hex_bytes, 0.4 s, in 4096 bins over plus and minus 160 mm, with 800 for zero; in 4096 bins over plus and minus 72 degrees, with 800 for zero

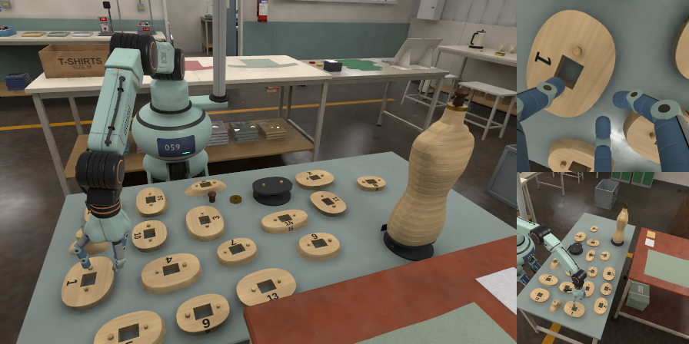R -335 570 550, -11 99 -2, 95 11 28, 48, tips 0 -54 147, 18 11 146, -18 11 146. Base. Camera 635, 2 49 87, 100 -3 0

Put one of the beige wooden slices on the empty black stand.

7E87D98268017F67F0A94800800800800800800800800800800800800
